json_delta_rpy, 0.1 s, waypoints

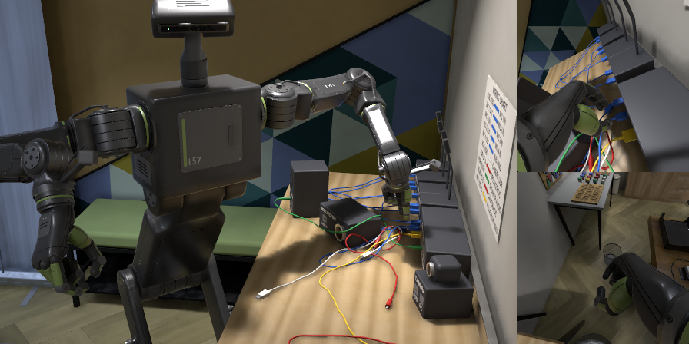R 423 -391 289, 28 46 -84, 60 -77 -22, 8, tips 18 31 106, 18 64 108, 6 44 74, -10 40 66, -21 39 60. L 170 581 84, 10 19 -98, 80 -60 -3, 24, tips 15 -27 124, 23 -66 125, 6 -66 125, -10 -41 66, -22 -39 60. Base. Camera 1278 -610 794, -80 50 -35, 53 85 0

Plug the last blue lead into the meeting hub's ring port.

{"right": {"position": {"x": -0.5, "y": 0.5, "z": 0.1}, "rotation": {"roll": -0.2, "pitch": 0.1, "yaw": -0.6}, "thumb": {"thumb_x": -0.1, "thumb_y": 0.2, "thumb_z": 0.0}, "index": {"index_x": 0.0, "index_y": -0.3, "index_z": -1.0}, "middle": {"middle_x": 0.0, "middle_y": 0.1, "middle_z": 0.3}, "ring": {"ring_x": -0.1, "ring_y": -0.3, "ring_z": 0.2}, "little": {"little_x": 0.7, "little_y": 0.0, "little_z": -0.8}}, "left": {"position": {"x": 0.4, "y": 0.0, "z": -0.8}, "rotation": {"roll": -0.2, "pitch": 0.3, "yaw": 0.0}, "grip": 0.28, "thumb": {"thumb_x": 0.0, "thumb_y": 5.0, "thumb_z": 1.0}, "index": {"index_x": -0.5, "index_y": -6.5, "index_z": 2.0}, "middle": {"middle_x": -0.5, "middle_y": 4.0, "middle_z": -3.0}, "ring": {"ring_x": -0.1, "ring_y": 0.4, "ring_z": -0.4}, "little": {"little_x": 0.6, "little_y": 0.0, "little_z": -0.7}}, "base": {"forward": 0.2, "left": 0.2, "turn_left": -0.1}}
